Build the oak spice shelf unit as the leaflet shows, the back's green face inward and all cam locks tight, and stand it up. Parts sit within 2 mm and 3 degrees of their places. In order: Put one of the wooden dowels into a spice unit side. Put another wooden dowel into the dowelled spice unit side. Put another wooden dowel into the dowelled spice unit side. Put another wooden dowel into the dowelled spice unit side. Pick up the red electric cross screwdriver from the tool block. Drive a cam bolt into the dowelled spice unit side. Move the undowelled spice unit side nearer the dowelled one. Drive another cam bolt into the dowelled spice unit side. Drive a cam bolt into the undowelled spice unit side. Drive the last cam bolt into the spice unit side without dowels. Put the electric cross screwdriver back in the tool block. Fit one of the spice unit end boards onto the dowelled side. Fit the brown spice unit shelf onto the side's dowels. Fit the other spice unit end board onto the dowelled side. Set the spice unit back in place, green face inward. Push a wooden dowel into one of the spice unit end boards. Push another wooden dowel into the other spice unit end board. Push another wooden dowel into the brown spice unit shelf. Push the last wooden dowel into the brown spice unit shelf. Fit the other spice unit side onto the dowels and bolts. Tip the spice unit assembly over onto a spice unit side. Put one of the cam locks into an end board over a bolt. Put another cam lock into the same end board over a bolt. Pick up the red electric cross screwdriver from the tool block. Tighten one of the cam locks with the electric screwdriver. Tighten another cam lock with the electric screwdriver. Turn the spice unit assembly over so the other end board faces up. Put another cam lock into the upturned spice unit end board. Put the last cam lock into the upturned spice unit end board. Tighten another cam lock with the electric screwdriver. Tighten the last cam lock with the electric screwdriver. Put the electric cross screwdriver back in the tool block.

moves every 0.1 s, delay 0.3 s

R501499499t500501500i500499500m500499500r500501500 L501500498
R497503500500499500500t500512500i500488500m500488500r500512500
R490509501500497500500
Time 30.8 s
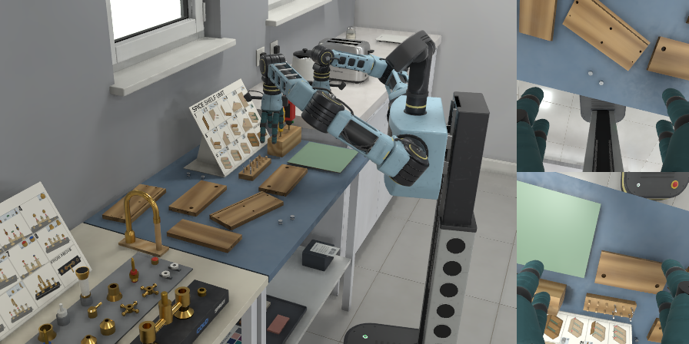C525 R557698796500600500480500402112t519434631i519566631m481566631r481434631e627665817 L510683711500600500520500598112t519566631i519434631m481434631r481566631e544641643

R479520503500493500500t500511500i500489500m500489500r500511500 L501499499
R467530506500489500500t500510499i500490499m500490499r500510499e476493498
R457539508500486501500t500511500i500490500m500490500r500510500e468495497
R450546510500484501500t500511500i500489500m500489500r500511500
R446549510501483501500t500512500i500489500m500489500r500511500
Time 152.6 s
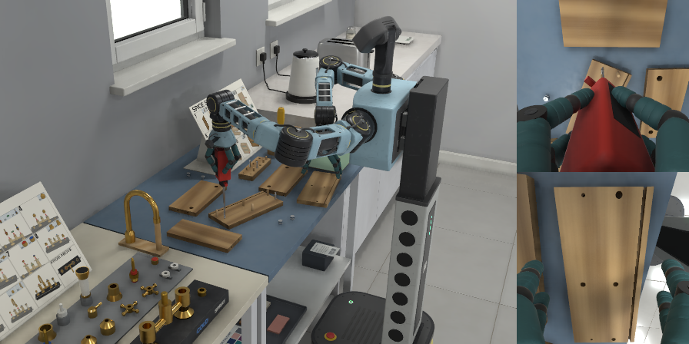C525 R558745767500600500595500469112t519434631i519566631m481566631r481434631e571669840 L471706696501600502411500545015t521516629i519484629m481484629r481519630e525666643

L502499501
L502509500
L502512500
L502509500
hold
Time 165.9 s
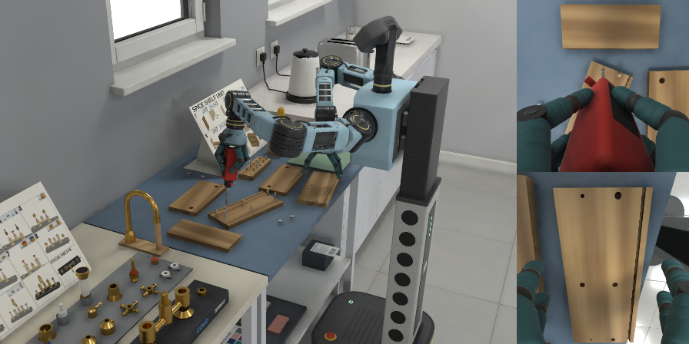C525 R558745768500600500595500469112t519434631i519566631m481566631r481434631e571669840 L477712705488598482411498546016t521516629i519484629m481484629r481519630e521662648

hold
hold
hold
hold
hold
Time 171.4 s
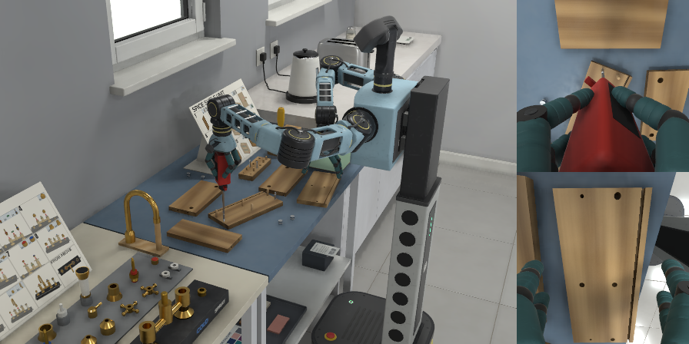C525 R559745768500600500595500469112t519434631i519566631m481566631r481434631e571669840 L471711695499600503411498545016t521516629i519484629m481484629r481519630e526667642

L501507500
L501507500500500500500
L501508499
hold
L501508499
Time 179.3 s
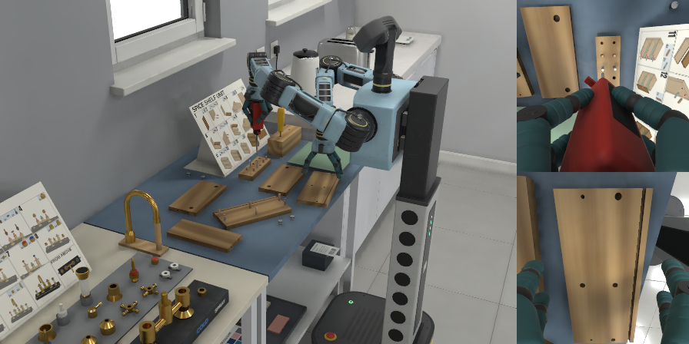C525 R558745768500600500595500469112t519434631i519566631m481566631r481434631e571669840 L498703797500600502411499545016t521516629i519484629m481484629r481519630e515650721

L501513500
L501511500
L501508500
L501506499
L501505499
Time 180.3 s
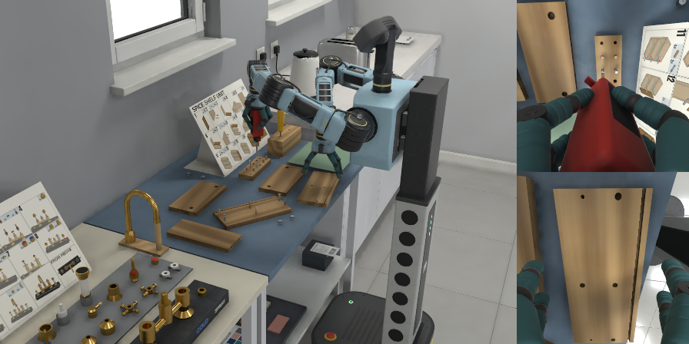C525 R558745768500600500595500469112t519434631i519566631m481566631r481434631e571669840 L498711797500600502411499545016t521516629i519484629m481484629r481519630e514653721

L501500499
hold
hold
hold
R500495506 L501495499
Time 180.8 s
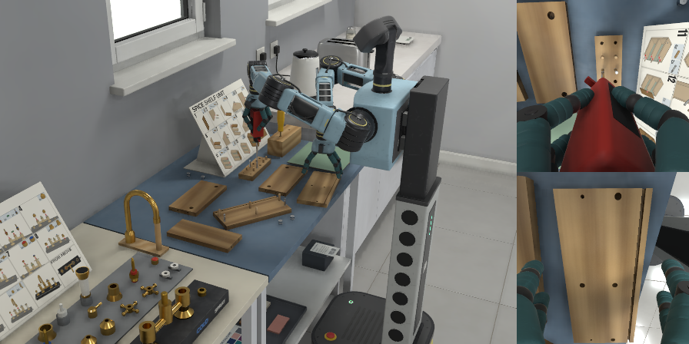C525 R558745768500600500595500469112t519434631i519566631m481566631r481434631e571669840 L498711797500600502411499545016t521516629i519484629m481484629r481519630e514653721

R499489515 L501490499
R497480529 L501483500
R496472540 L502477500
R495466550 L504470499
R494462556 L508466498
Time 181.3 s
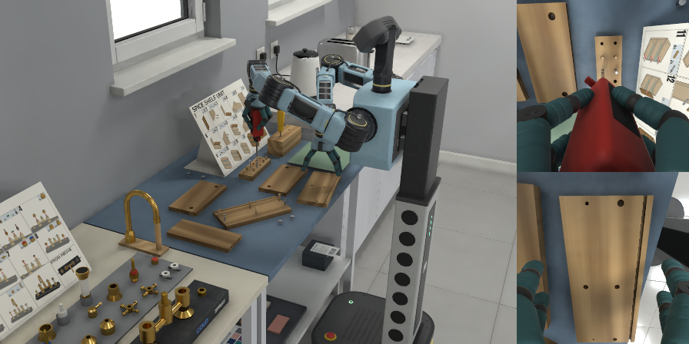C525 R558742771500600500595500469112t519434631i519566631m481566631r481434631e572668842 L498710797500600502411499545016t521516629i519484629m481484629r481519630e514653721

R493460559 L518470497
R493459560 L530479495
R493459560 L546488493
R493459560 L558493491
R493459560 L567497489e506483491
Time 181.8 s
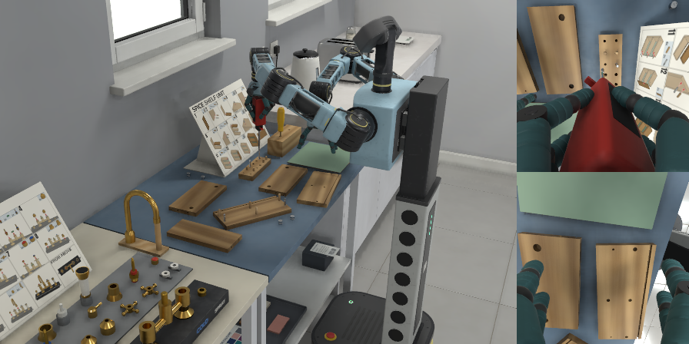C525 R555728793500600499595500469112t519434631i519566631m481566631r481434631e592663857 L501698797500600502411499545016t521516629i519484629m481484629r481519630e516648721

R493459560 L571497488e508483494
R493458559 L572498488e510483498
R493458559 L573498488
R492459560 L571498489
R492459560 L568498489
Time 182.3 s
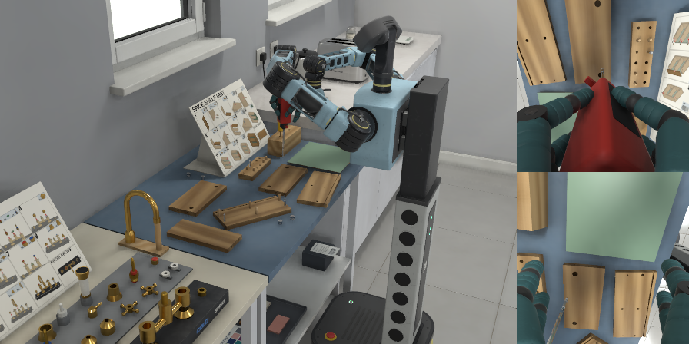C525 R551710819500600499595500469112t519434631i519566631m481566631r481434631e612662864 L526696794499600503411498545016t521516629i519484629m481484629r481519630e518641716

R493459560 L559499490
R493459559e499489497 L547501492
R493461555 L531506494
R493465550 L517511496
R494472538 L508515497
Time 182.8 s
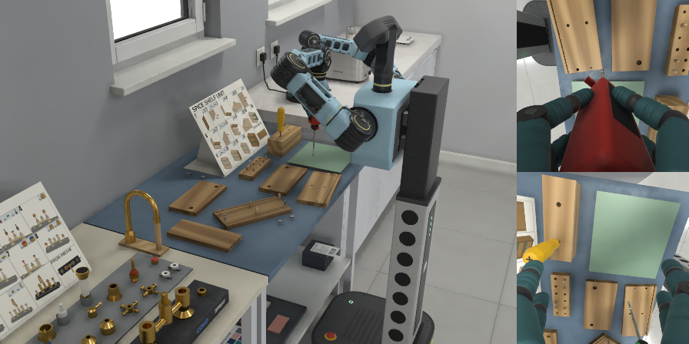C525 R548693845500600499595500469112t519434631i519566631m481566631r481434631e618660864 L554696791499600502411498545016t521516629i519484629m481484629r481519630e524635719

R496480527 L503515498
R498488515e496492497 L502510498
R500494506 L501505498
hold
hold
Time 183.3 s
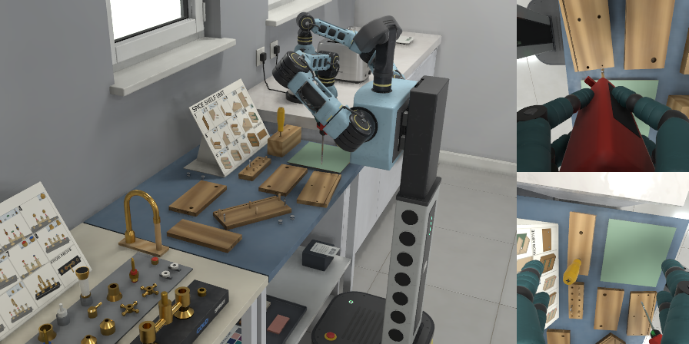C525 R545681863500600499595499469112t519434631i519566631m481566631r481434631e616656863 L560701790500600502411499545016t521516629i519484629m481484629r481519630e525635721

hold
hold
hold
hold
R501499497
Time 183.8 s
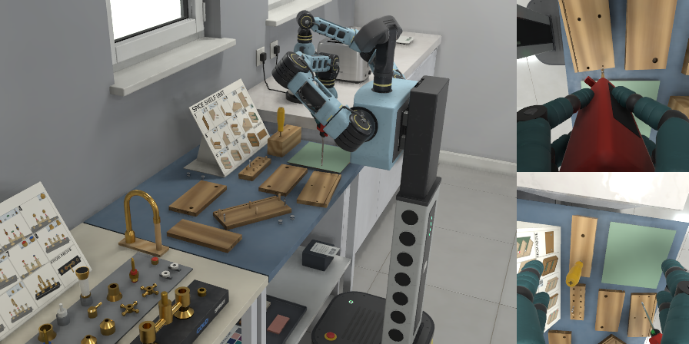C525 R545680864500600500595500469112t519434631i519566631m481566631r481434631e615655862 L560702790500600502411499545016t521516629i519484629m481484629r481519630e525635721

hold
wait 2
L500503499
L501508499
L501513498
L501514498501500500500
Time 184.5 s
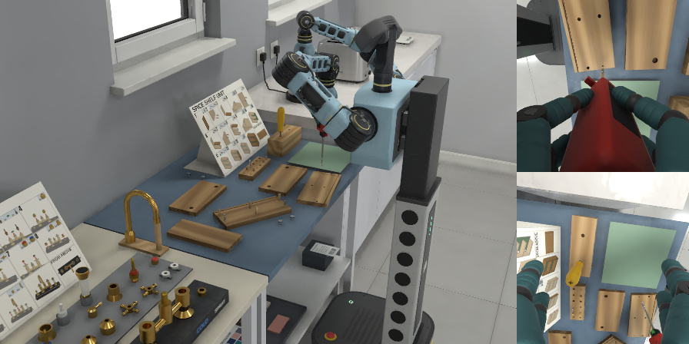C525 R545680864500600500595500469112t519434631i519566631m481566631r481434631e615655862 L560702790500600502411499545016t521516629i519484629m481484629r481519630e525635721

L500513498
L500510498
L501507498
L501505499
L501505499
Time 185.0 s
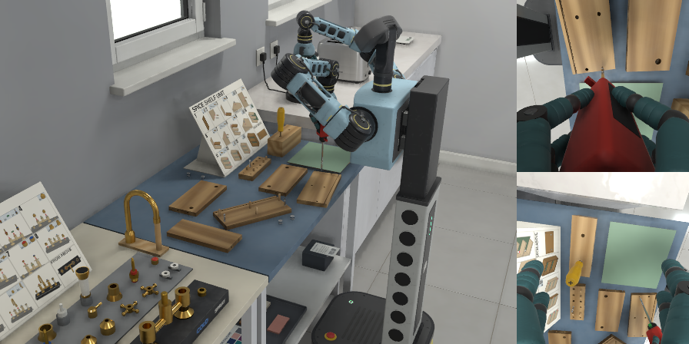C525 R545680864500600500595500469112t519434631i519566631m481566631r481434631e615655862 L560708790500600503411499545016t521516629i519484629m481484629r481519630e524637722

L500504499
L500504498
R500499499
hold
hold
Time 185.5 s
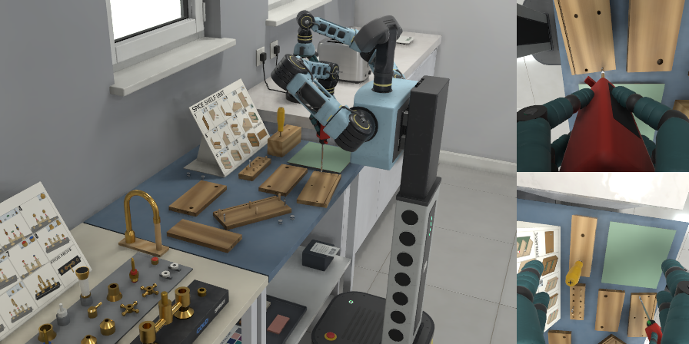C525 R545680864500600500595500469112t519434631i519566631m481566631r481434631e615654862 L560710790500600503411498545016t521516629i519484629m481484629r481519630e524638723

hold
hold
hold
hold
hold
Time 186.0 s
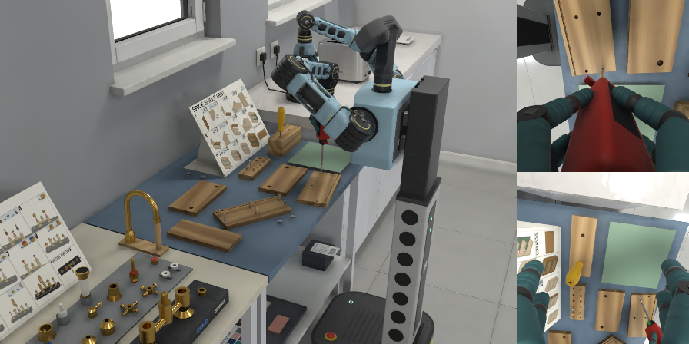C525 R545680864500600500595500469112t519434631i519566631m481566631r481434631e615654862 L560710789500600502410499545015t521516629i519484629m481484629r481519630e524638723

hold
hold
hold
hold
hold
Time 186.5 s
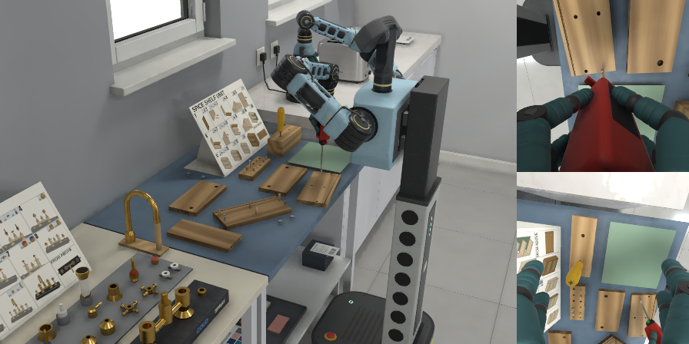C525 R545680864500600500595500469112t519434631i519566631m481566631r481434631e615655862 L560711790499600502411498545015t521516629i519484629m481484629r481519630e524638723

hold
L501495499
L501490499
L501484499
L500480498
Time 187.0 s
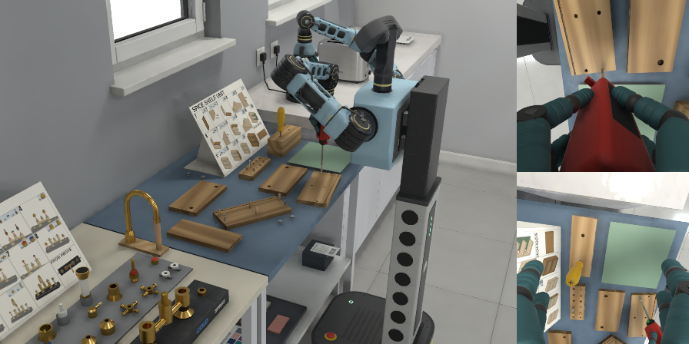C525 R545680864500600500595500469112t519434631i519566631m481566631r481434631e615654862 L560711790500600503410499544015t521516629i519484629m481484629r481519630e524638723

L500478498
L501476498
L501475498
L501477498
L501487498
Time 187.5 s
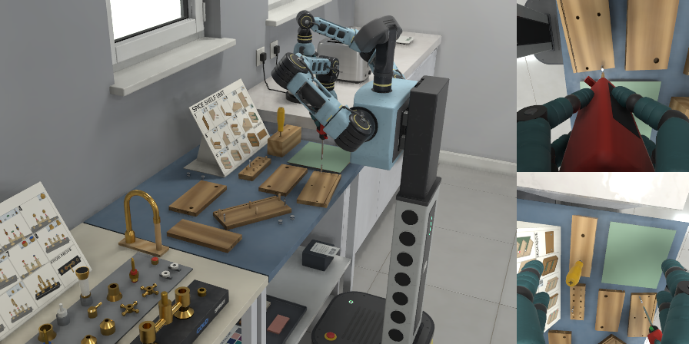C525 R545680864500600500595500469112t519434631i519566631m481566631r481434631e615654862 L560704790500600503411499545015t521516629i519484629m481484629r481519630e525636722

L501500498
L501510498
L500513498t497476487m499538474r499460475
L501510499
hold
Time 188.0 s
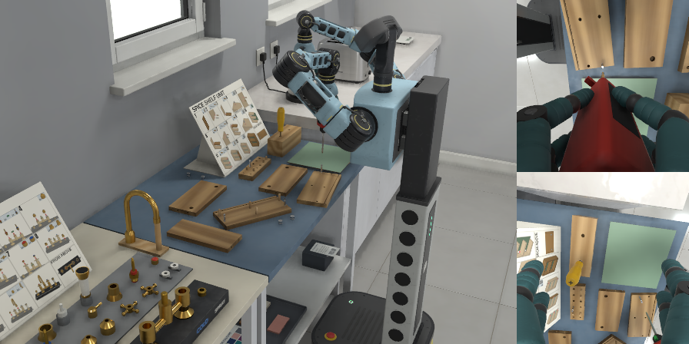C525 R545680864500600500595500469112t519434631i519566631m481566631r481434631e615654862 L561699789500600503411499545015t521516629i519484629m481484629r481519630e525634720

hold
hold
hold
L500503498
L500508498
L500513498
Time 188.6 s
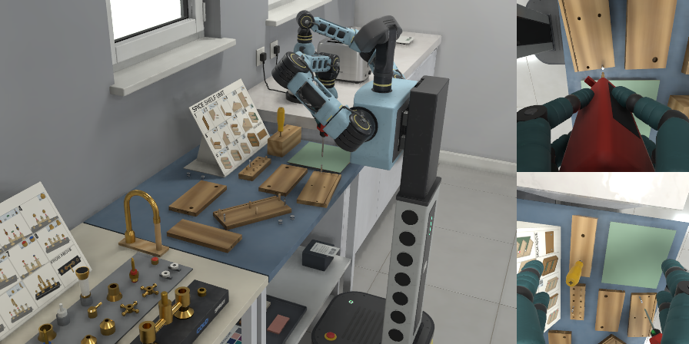C525 R545680864500600500595500469112t519434631i519566631m481566631r481434631e615654862 L561702790500600503411499545015t521516629i519484629m481484629r481519630e525635721

L500514498500500499500
L500513498
L500510498
L500508499
L500506499
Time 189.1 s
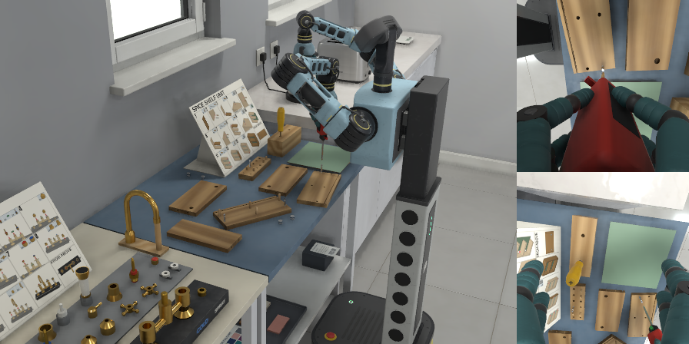C525 R545680864500600500595500469112t519434631i519566631m481566631r481434631e615654862 L560706789500600503411499545015t521516629i519484629m481484629r481519630e524637722

L500505499
L500504498
hold
L501501498
hold
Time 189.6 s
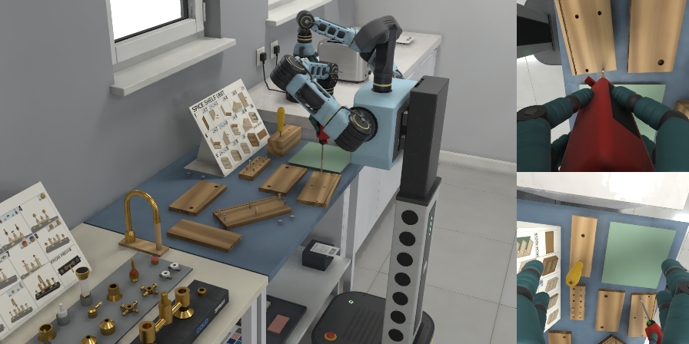C525 R545680864500600500595500469112t519434631i519566631m481566631r481434631e615654862 L560710790501600502411500545015t521516629i519484629m481484629r481519630e524638723

hold
L500502499
L500504499
hold
L500505498
L500506498
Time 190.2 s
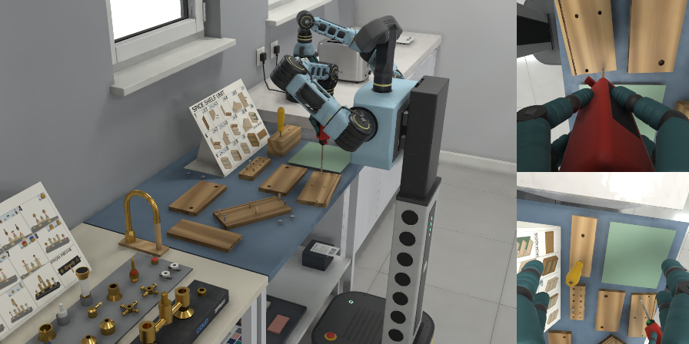C525 R545680864500600500595500469112t519434631i519566631m481566631r481434631e615654862 L560711790501600503410499544015t521516628i519484629m481484629r481519630e524638723

hold
L500507499
hold
L501507499
L501508498
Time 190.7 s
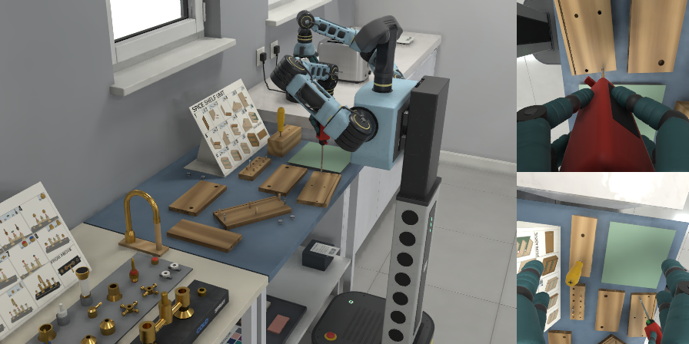C525 R545680864500600500595500469112t519434631i519566631m481566631r481434631e615654862 L560711789501600503410499544015t521515628i519484629m481484629r481519630e524638723

hold
L500508498t497476488i500538475m500537475r500459474
hold
L500508499
L500509499
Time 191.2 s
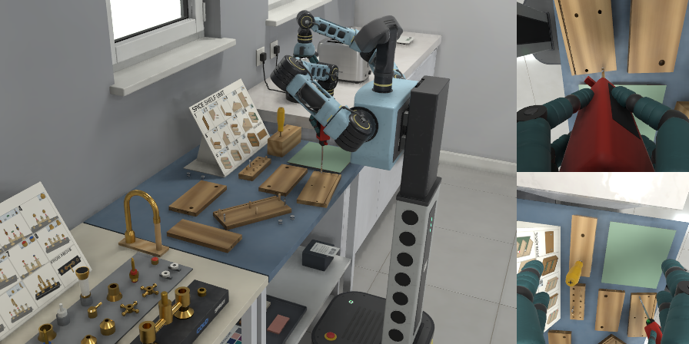C525 R545680864500600500595500469112t519434631i519566631m481566631r481434631e615654862 L560711790500600503410499544015t521515628i519484629m481484629r481519630e524639723

hold
L500509498
L500509498
L500510498
hold
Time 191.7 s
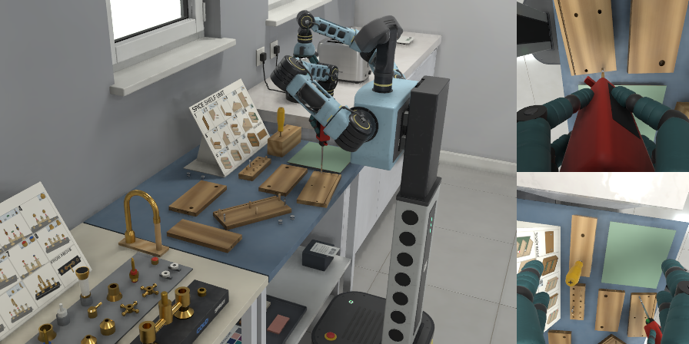C525 R545680864500600500595500469112t519434631i519566631m481566631r481434631e615654862 L560712790500600503410499544015t521515628i519484629m481484629r481519630e524639723

L501510498
hold
hold
L500509499
hold
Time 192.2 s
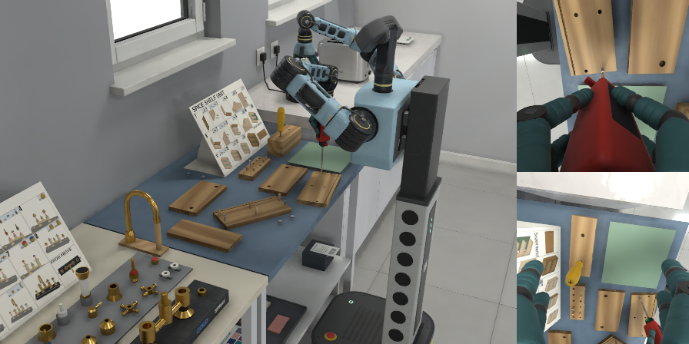C525 R545680864500600500595500469112t519434631i519566631m481566631r481434631e615654862 L560713790501600503410499543015t521515628i519484629m481484629r481519630e523639723

hold
hold
hold
hold
hold
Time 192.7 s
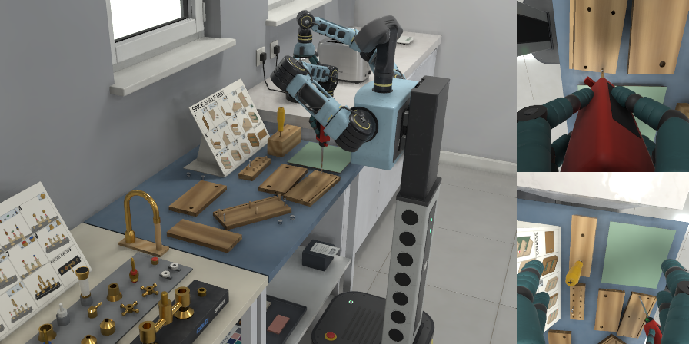C525 R545680864500600500595500469112t519434631i519566631m481566631r481434631e615654862 L560713790500600503410499543015t521515628i519484629m481485629r481519630e524639724

L501509498500502500500
hold
hold
hold
L500510499
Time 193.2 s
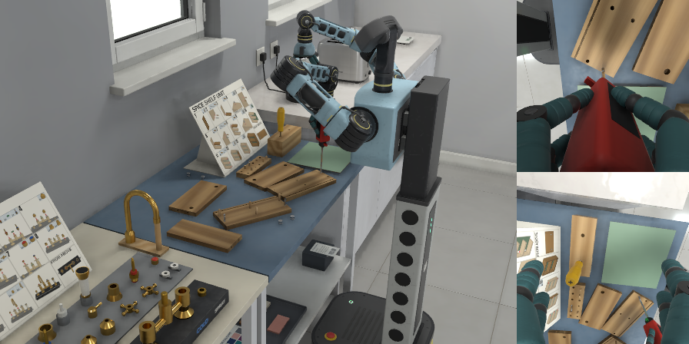C525 R545680864500600500595500469112t519434631i519566631m481566631r481434631e615654862 L560713790500600503410499543015t521515628i519484629m481485629r481519630e524639724

hold
hold
L501504498
L501497498
L501488498
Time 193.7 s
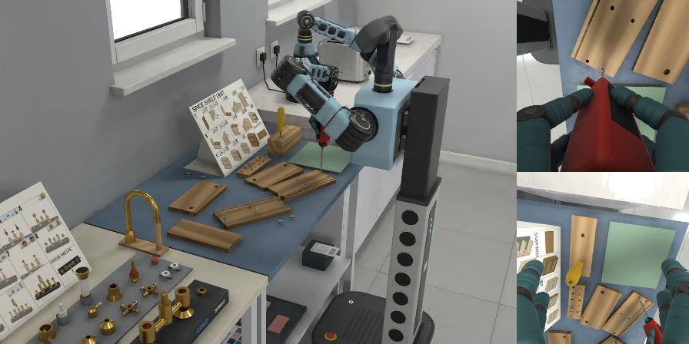C525 R545680864500600500595500469112t519434631i519566631m481566631r481434631e615654862 L560713790500600503409499542015t521515628i519484629m481485629r481519630e524639724

L501480499
L501475498
L501476498
L501483498
hold
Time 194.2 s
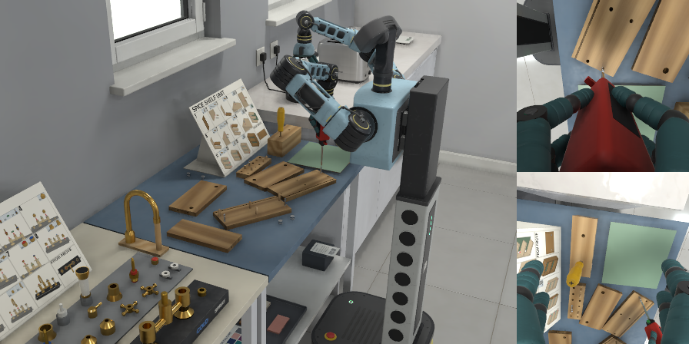C525 R544680864500600500595500469112t519434631i519566631m481566631r481434631e615655862 L560710790500600502410499544015t521516629i519484629m481484629r481519630e524638723

hold
hold
hold
hold
hold
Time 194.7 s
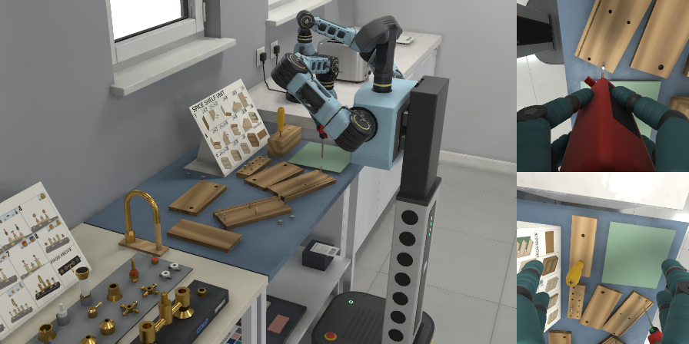C525 R545680864500600500595500469112t519434631i519566631m481566631r481434631e615654862 L560704790500600503410499544015t521516629i519484629m481484629r481519630e524636721

hold
L500499498
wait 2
L493499498501500500500
L483498498502500501500
L468496497504500501500e490501482
L455495496505500502500
L444494496507500502500
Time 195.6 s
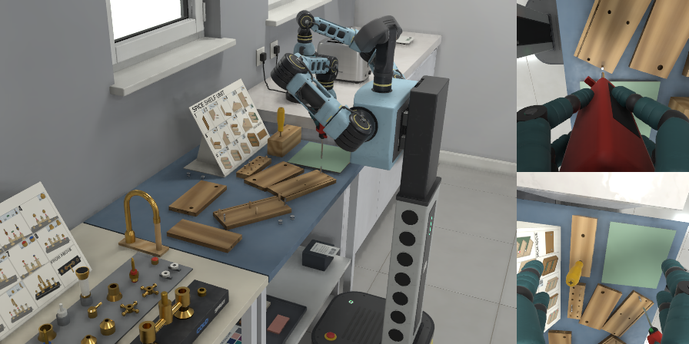C525 R545680864500600500595500469112t519434631i519566631m481566631r481434631e615654862 L559704789500600503410499544015t521516629i519484629m481484629r481519630e524636721

L438493496508500502500
L434493496508500502500
L433493496508500503500
L432494496508500503500
L433494496508500503500
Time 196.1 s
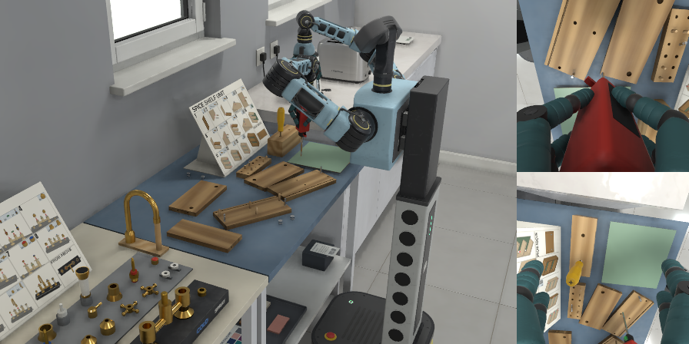C525 R545680864500600500595500469112t519434631i519566631m481566631r481434631e615655862 L538702789499599512411493544015t521516629i519484629m481484629r481519630e518638710

L434495496508499503500
L436495496508499503500
L445497496507499502500
L457498497505500502500
L472504499503500502500
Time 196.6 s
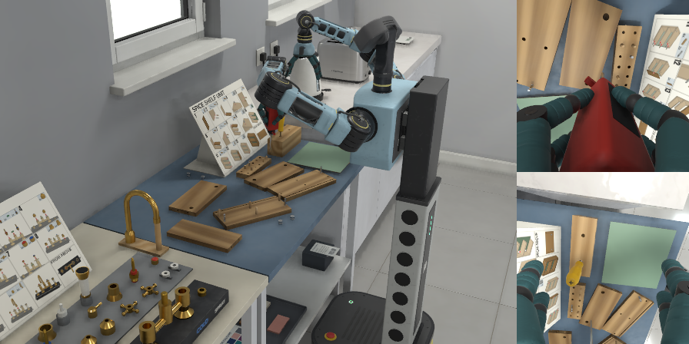C525 R545680864500600500595500469112t519434631i519566631m481566631r481434631e616655862 L509700788496597523411486543015t521516629i519484629m481484629r481519630e512644699

L485509502e498504503
L494513503501500501500
L498514504
L500509502
L500504500
